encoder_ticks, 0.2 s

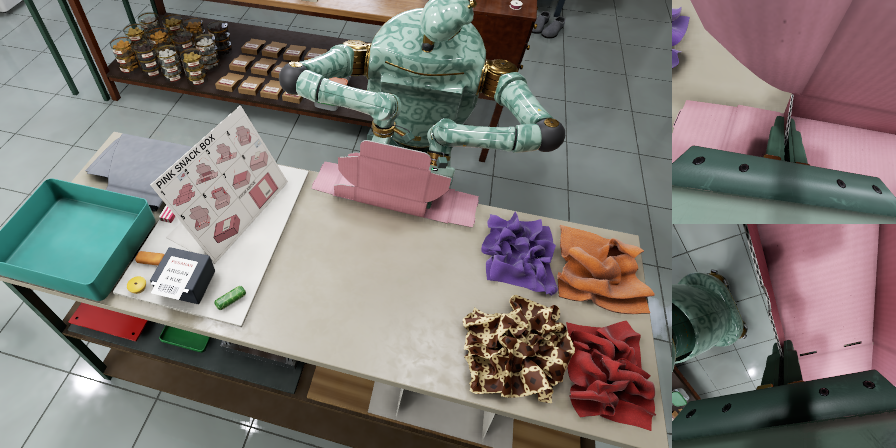R joints 129 28 -96 117 -110 101 -30, 482 -74 846, 6 3 -100, 100 -6 5, 2. L joints 117 32 -95 119 -158 99 55, 611 92 836, 65 -3 -76, -9 -100 -3, 3. Torso joints 113. Base. Camera 1585 67 1927, -60 -16 -78, -25 97 0
3515,2371,953,3377,802,3192,1705,2,3381,2417,966,3404,250,3177,2669,3,113,0,0,2048

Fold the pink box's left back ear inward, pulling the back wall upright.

3519,2368,954,3370,805,3196,1700,0,3382,2408,936,3415,203,3187,2685,0,112,0,0,2048
